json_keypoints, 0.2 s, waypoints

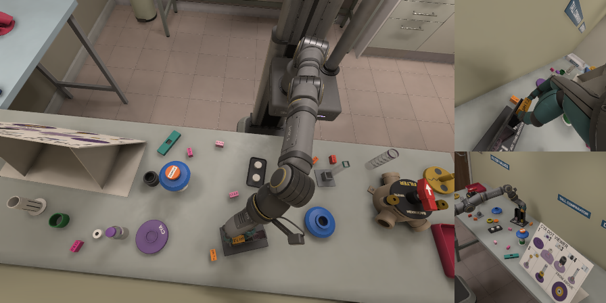R 693 -214 138, 26 10 -96, 30 -95 -2, 14, tips 12 20 104, 12 57 105, 5 38 52. Base. Camera 710 -254 680, -42 -1 -91, -9 100 3
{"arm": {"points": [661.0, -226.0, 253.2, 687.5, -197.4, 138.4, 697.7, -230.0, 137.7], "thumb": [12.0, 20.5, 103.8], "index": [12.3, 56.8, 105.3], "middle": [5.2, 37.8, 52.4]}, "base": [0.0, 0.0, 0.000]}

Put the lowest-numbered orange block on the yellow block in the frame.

{"arm": {"points": [661.9, -226.1, 248.3, 689.6, -204.2, 133.2, 695.6, -223.3, 132.7], "thumb": [12.7, 33.3, 100.4], "index": [14.4, 42.8, 101.4], "middle": [5.2, 37.8, 52.3]}, "base": [-0.1, 0.0, 0.000]}
